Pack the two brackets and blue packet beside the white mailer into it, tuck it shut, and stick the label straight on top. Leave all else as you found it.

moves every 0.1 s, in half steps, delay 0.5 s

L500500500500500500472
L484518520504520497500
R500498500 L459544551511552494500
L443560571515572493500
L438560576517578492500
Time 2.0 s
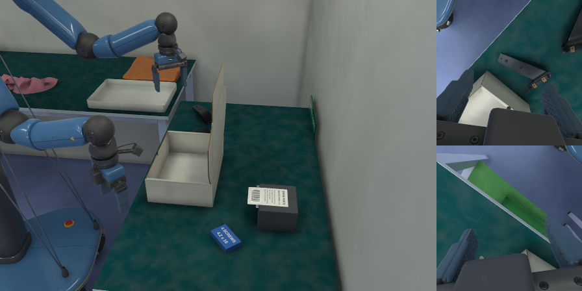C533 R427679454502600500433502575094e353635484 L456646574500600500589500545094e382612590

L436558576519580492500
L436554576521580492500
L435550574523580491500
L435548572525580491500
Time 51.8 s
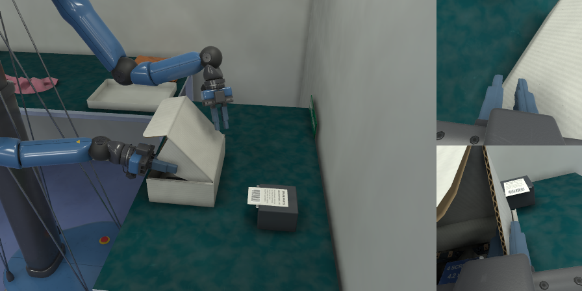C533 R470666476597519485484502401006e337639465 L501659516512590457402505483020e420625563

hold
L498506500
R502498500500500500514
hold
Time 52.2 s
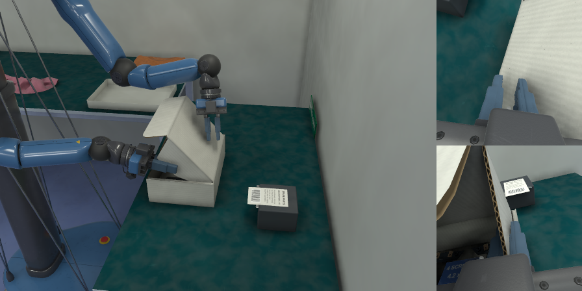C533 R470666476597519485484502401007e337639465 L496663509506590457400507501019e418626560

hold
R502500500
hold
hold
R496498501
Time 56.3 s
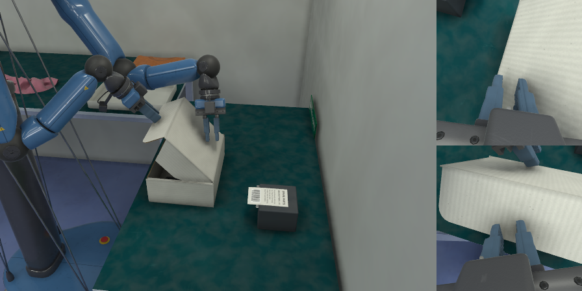C533 R452647514560577520531500405021e356641470 L495663509506590457400507501019e418626560

R512522498 L498508500
R514522497 L498508500
R514520497 L498508500
R514518497 L498508500
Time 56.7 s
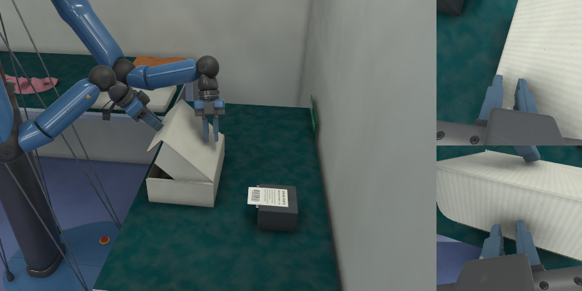C533 R454653513560577520531500405020e354641469 L495664509506590457400507501019e417626560

R510510500
hold
hold
R500512500 L498508500
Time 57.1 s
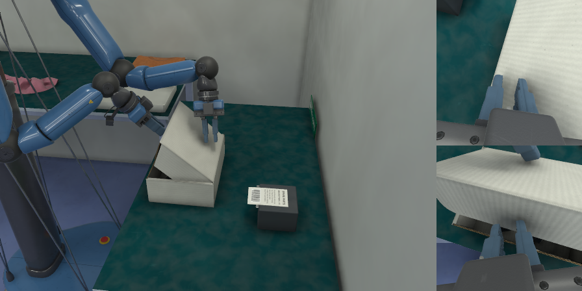C533 R456657513560577520531500405020e354641469 L494665509506590457400507501019e417627560

R496524501 L496512501
R494530501 L494516501
R492530502 L492518502
R492534502 L492518502
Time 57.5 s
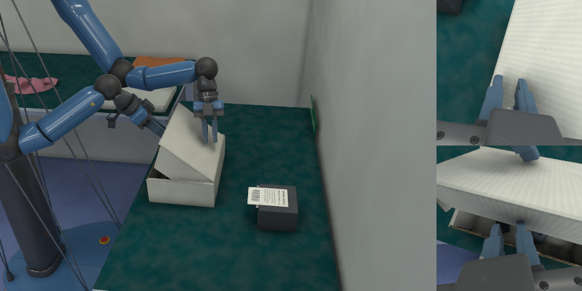C533 R456658513560577520531500405020e354641469 L494665509506590457400507501019e417627560

R494534501 L494518501
R496532501 L494520501
R494530501 L494520501
R490518502 L496520503
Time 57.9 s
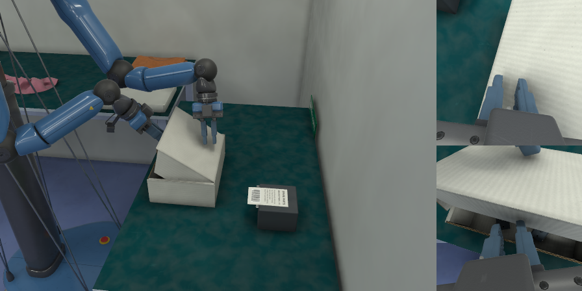C533 R454664513560577520531500405020e351641467 L493667509506590457400507501019e415627561

R484504503 L496518503
R471486506 L496520503
R462470506 L496524503
R488452502 L498522500
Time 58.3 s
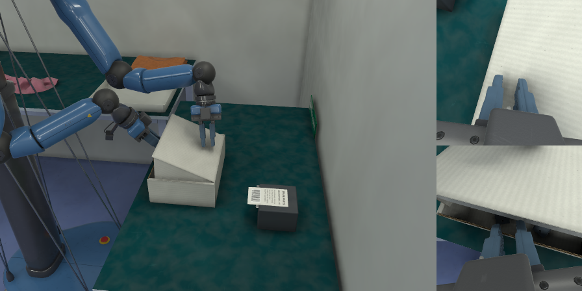C533 R452671513560578520531500405020e347641465 L492669509506590456400507501019e414628561

R522444500 L500512502
R546466497 L500510502
R556498493
R552524494
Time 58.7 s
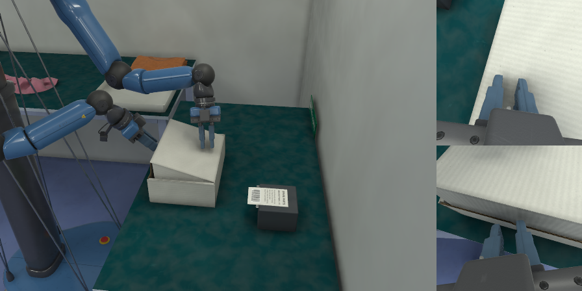C533 R446669514560577520531500405020e343640462 L491672509505590457400506501020e413629561

R542540496
R524546497 L500494502
R508546498 L500480502
R498538498 L502464500
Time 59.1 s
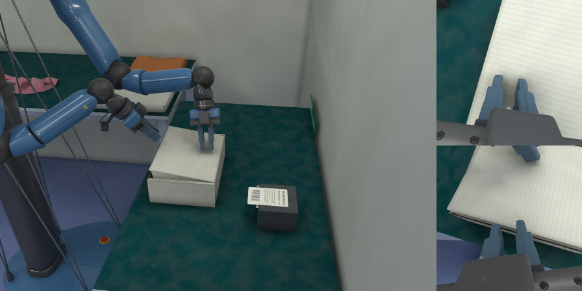C533 R454662513560577520531500405020e351641467 L491673509505590456400507501020e413629562

R498526498498500500500 L502456500
R498514500 L500470500
hold
L500498500
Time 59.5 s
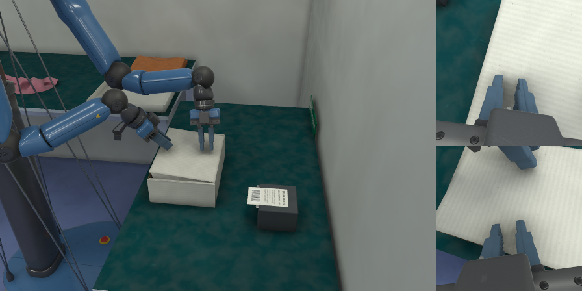C533 R460672513560577520531500405021e353641468 L491671510505590457400506501020e413629562

hold
hold
hold
R519478484491494498539 L500500520498500500500
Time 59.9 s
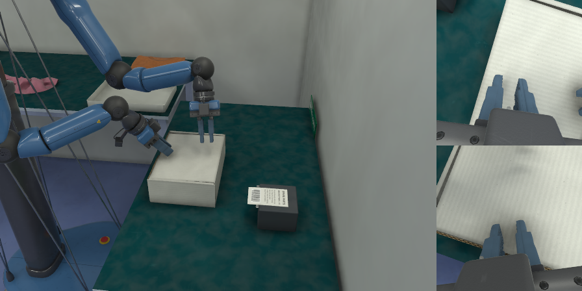C533 R459675512560577519531499405021e352641468 L491665510506590457400507500020e414628561

R544458465478486494500 L500498539494500501500
R573460446465478489500 L499496547495500503500
R590474433457472488500 L502496549495500503500
R595480424453470489500 L501498547495500503500
R594482422453470487500 L499498545495500503500
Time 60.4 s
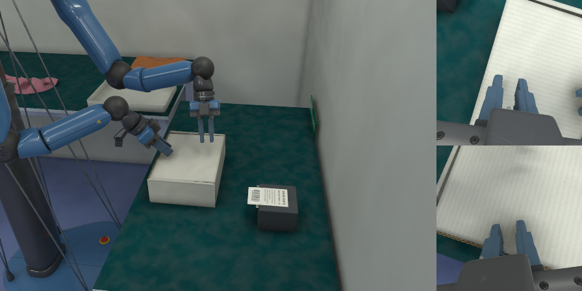C533 R461674511560578518533496406020e353641469 L491665511506590456400507500020e414629562

R594482420454470487500 L499496545495500503500
R592482418454468487500 L499496545495500503500
R592488418452464485500 L499496545495500503500
R589498417450462486500 L499496545495500503500
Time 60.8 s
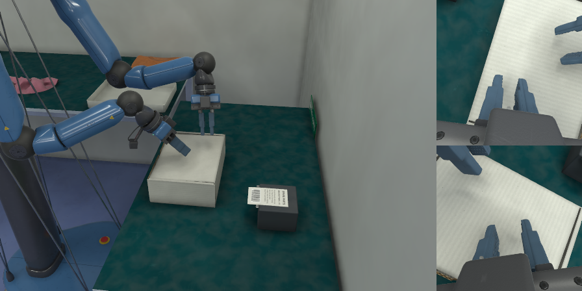C533 R479667497564577507550466420047e366641473 L491664522504588452400504500020e413630567

R586510413445462489500 L501496547495500505500
R577516417445466491500 L501496543495500503500
R545510448464480495500 L499498525496500503500
R513502483
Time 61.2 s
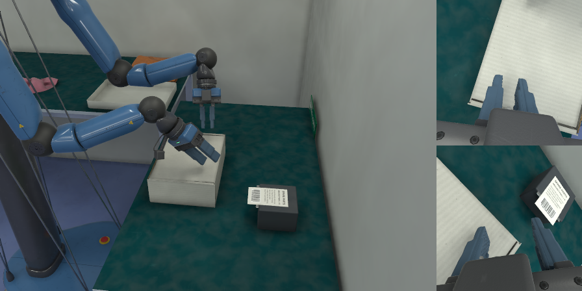C533 R500664479571571498561437452060e380638472 L491663532502586448400502500020e413631572

L498498500
R498498502500500498500 L498498500
R498500502
hold
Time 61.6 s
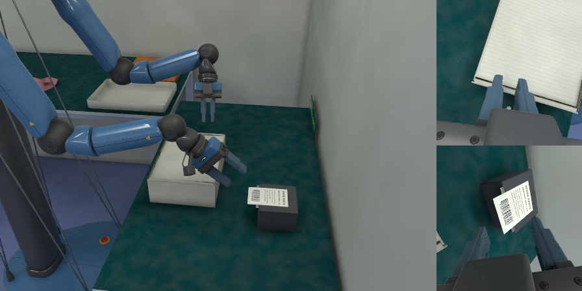C533 R515666463576565492564424492060e391634469 L491663540499584445400499500020e413630575

R504504499
R524520499
R542536498502500502500
R542538498
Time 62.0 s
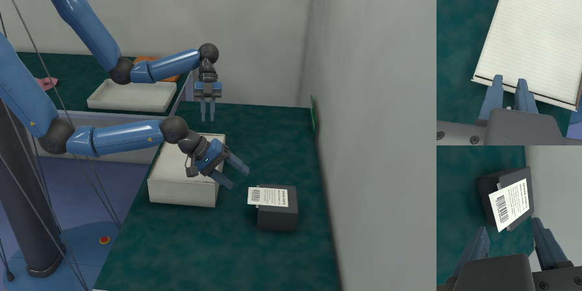C533 R515666462576564491564423493060e391635469 L491663540499584445400499500020e413630575

R534532497
R528524498
R524518497
R514512497
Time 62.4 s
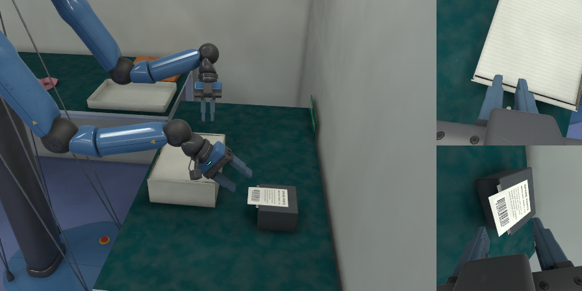C533 R520670462576565491564424493060e396632469 L491663540499584445400499500020e413630575

R504504499
hold
hold
R498498500500500500495
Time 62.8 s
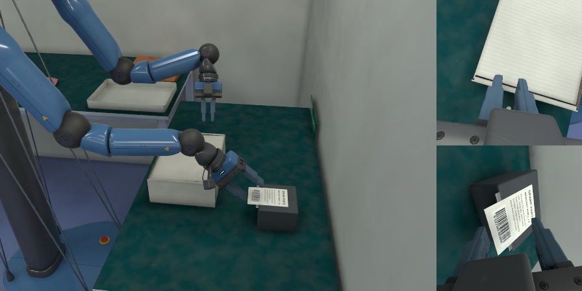C533 R527677462576565492564424493060e403628469 L491663540499584445400499500020e413630575

hold
R500500500
R500500500500500500495
hold
R500498500500500500495
hold
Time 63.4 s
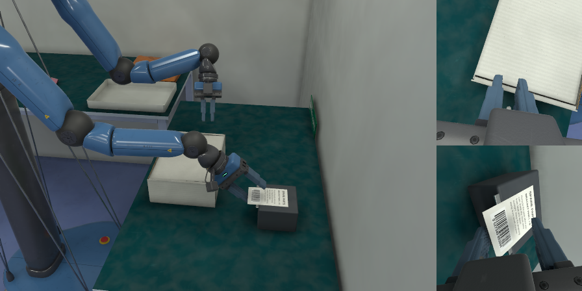C533 R528677462576565492564424493060e404628469 L491663540499584445400499500020e413630575

R500500500500500500495
R500500500
R502498500500500498495
R502500500
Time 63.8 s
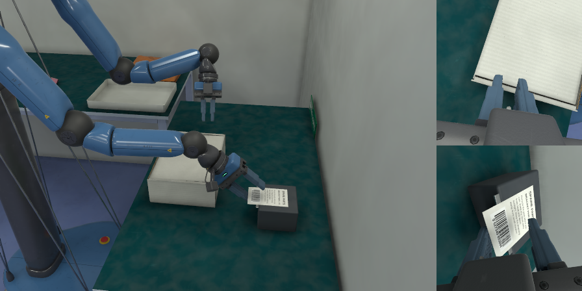C533 R528677462576565492564424493046e404628469 L491663540499584445400499500020e413630575

R504500499500500500495
hold
R506500499500502500495
R502502500
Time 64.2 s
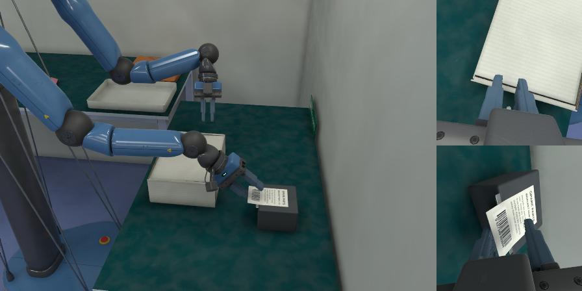C533 R527677462576565492565424493036e404628469 L491662540499584445400499500020e413630575

R498500500500500500495
hold
R498498500500500498495
hold
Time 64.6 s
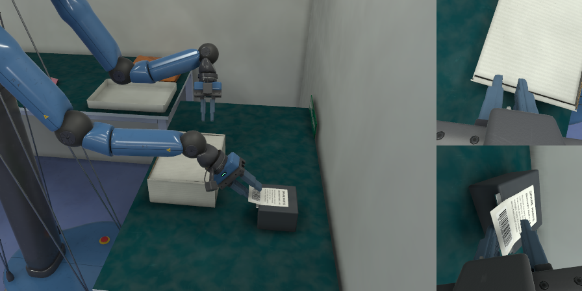C533 R528677461576565492564424493027e404628469 L491663540499584445400499500020e413630575

R500500500500500500495
hold
R500500500500500500497
hold
